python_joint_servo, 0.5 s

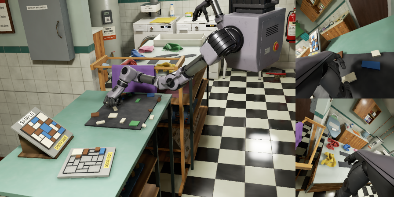R joints 65 23 87 23 -115 -1, 611 -426 402, 0 0 -100, 100 0 0, 96, tips 15 -12 123, 26 105 124, 5 106 125, -16 106 122, -40 102 103. L joints 44 1 45 -35 -78 75, 657 384 25, 0 1 -100, -30 -95 -1, 22, tips 15 -20 108, 23 -72 110, 5 -43 74, -11 -40 66, -27 -38 60. Torso joints 789. Base. Camera -705 1423 783, 66 -64 -39, -72 -70 -7
right.servo_j([1.140, 0.408, 1.514, 0.397, -2.011, -0.024])
right.gripper.move(0.096)
right.move_thumb(0.015, -0.012, 0.123)
right.move_index(0.026, 0.105, 0.124)
right.move_middle(0.005, 0.106, 0.125)
right.move_ring(-0.016, 0.106, 0.122)
right.move_little(-0.040, 0.102, 0.103)
left.servo_j([0.776, 0.025, 0.781, -0.609, -1.364, 1.315])
left.gripper.move(0.022)
left.move_thumb(0.015, -0.020, 0.108)
left.move_index(0.023, -0.072, 0.110)
left.move_middle(0.005, -0.043, 0.074)
left.move_ring(-0.011, -0.040, 0.066)
left.move_little(-0.027, -0.038, 0.060)
torso.move(0.789)
base.move(0.000, 0.000, 0.000)

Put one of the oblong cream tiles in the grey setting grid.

left.servo_j([0.764, 0.028, 0.754, -0.607, -1.315, 1.314])
left.gripper.move(0.012)
left.move_thumb(0.015, -0.026, 0.108)
left.move_index(0.022, -0.062, 0.110)
